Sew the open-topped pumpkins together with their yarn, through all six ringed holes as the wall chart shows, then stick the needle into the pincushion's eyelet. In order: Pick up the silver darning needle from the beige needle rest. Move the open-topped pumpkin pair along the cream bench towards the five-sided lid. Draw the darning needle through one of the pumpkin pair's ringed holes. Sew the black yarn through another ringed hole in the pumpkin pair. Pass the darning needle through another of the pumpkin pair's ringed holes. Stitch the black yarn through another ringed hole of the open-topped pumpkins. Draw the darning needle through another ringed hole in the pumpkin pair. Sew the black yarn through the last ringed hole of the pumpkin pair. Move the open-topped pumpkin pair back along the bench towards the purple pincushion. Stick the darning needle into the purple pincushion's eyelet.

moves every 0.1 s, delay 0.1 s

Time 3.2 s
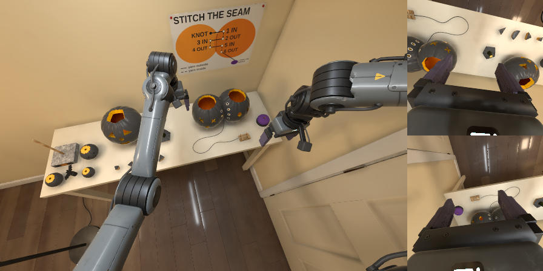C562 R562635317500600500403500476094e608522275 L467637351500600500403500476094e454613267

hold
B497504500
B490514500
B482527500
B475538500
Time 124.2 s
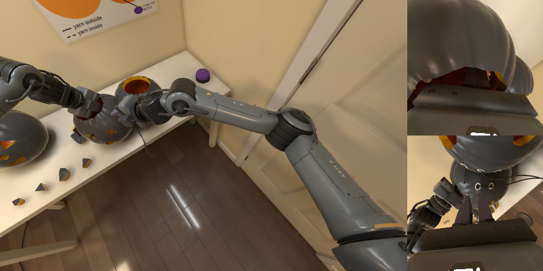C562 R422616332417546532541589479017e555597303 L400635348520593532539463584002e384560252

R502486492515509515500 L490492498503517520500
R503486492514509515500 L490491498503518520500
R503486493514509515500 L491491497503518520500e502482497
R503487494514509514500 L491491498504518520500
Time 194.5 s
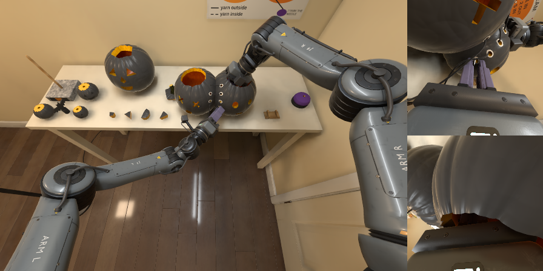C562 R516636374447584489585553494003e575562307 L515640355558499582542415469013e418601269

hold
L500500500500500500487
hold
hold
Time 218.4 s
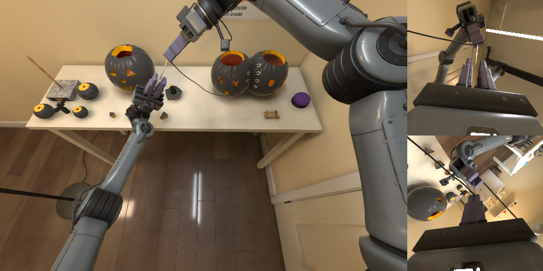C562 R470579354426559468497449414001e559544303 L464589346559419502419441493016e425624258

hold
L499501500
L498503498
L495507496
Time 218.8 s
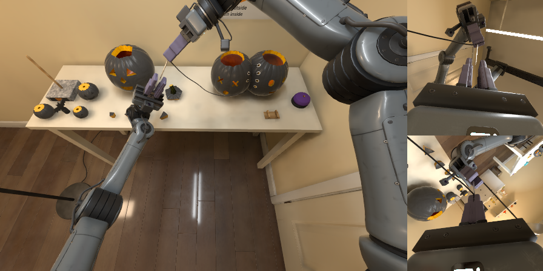C562 R470578354426559468497449414001e559544303 L464590346559419502419441493016e425624257

R503501500500501500500 L492512493
R509502502500504499500 L489516491
R522505505499509496500 L490516491
R536509509497514494500 L492512492
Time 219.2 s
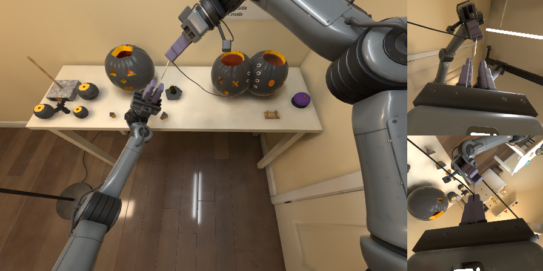C562 R473579355425560471492449414001e566545303 L460595342559419502420441493016e423627254

R549512513497519492500 L496506496
R558514515497523490500
R562514516496524490500e551505489
R562515515496524490500e545502486
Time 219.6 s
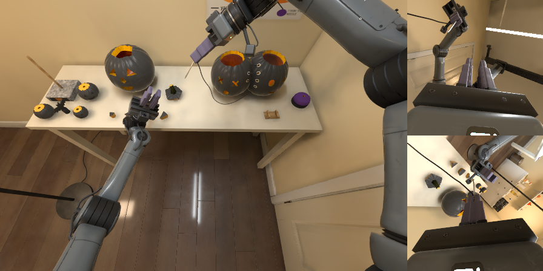C562 R496585361428568491460448424001e588548301 L458598341559419502419441493016e422628253

R562515515497524489500
R562515515497524489500 L500500500
R562515515496524490500
R563515514496524490500
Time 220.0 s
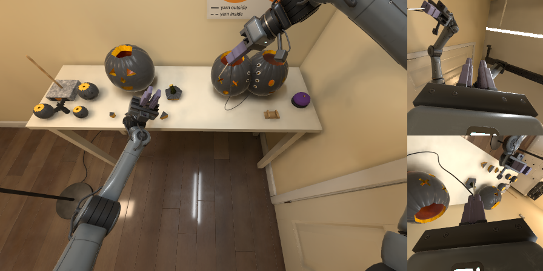C562 R524591368440579513428454449001e604550294 L458598341559419502420441493016e422628253

R563516514496525489500e519499488
R562518515496526488500e513492489
R562520515496527488500e508492492
R562521515496527488500e504492494
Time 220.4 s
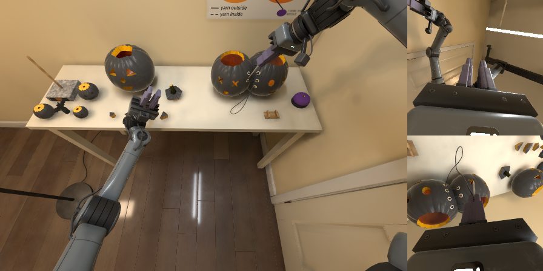C562 R552599374462589527408465484001e610548290 L458598341559419502419441493016e423628253

R563521514496528488500e499493498
R562520514496528487500e494496502
R562520514496528487500e488500508
R561520513496527488500e483502512
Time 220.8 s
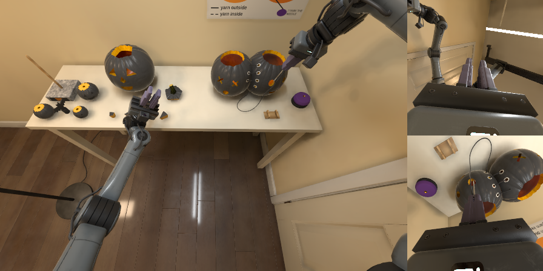C562 R580609381492595531405483527001e608547291 L458598341559419502419441493016e423628253

R558521511497524489500
R551522509498520491500
R541523506498514494500
R531523503499507496500
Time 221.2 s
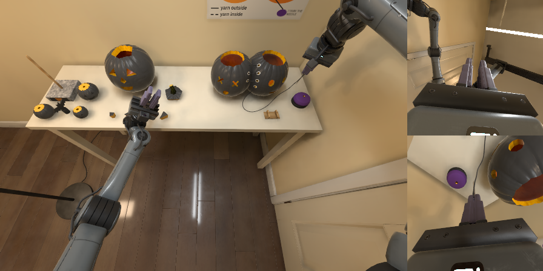C562 R605618385515596525419498558001e602551296 L458598341559419502419441493016e423628253

R524523502
R519521501
R513515500500500500500
R507508500
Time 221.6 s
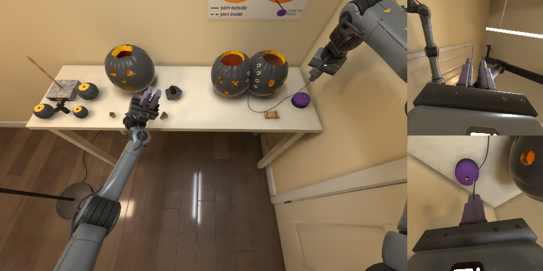C562 R615628385518595524421500561001e603556296 L458598341559419502419441493016e423628253

R503504500
hold
hold
hold
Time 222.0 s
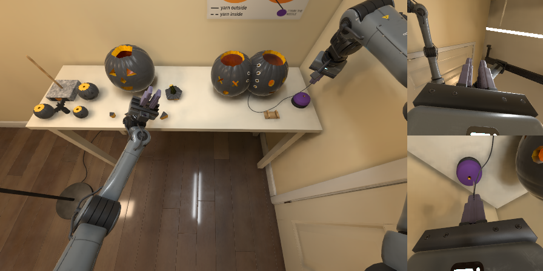C562 R616629385518595524421500561001e604556296 L458598341559419502419441493016e423628253

hold
R501501500
R503503499
R504506497
R505508497
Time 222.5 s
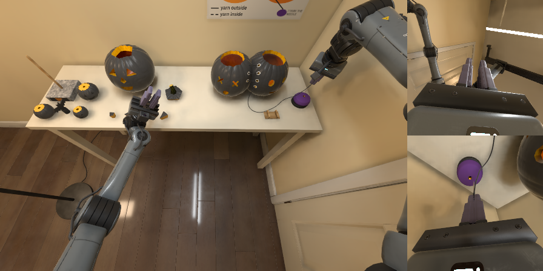C562 R617630385518595524421500561001e605557295 L458598341559419502419441493016e423628253

R504508497
R503508498
R501508499
R500508500
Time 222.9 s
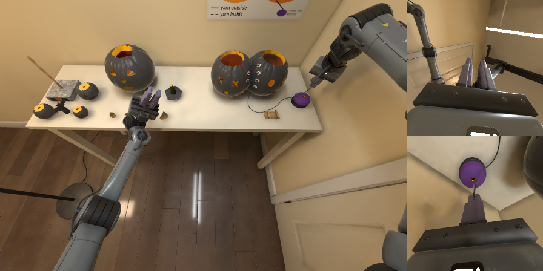C562 R618634384518595524421500561001e607559295 L458598341559419502419441493016e423628253

R500509500
R500509500
R500509500
R500509500
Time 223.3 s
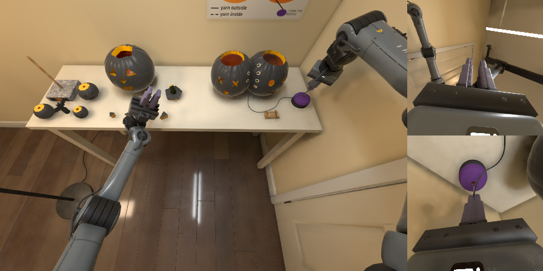C562 R618638384518595524421500561001e607560295 L458598341559419502419441493016e423628253

R500508500
R500506500
hold
hold
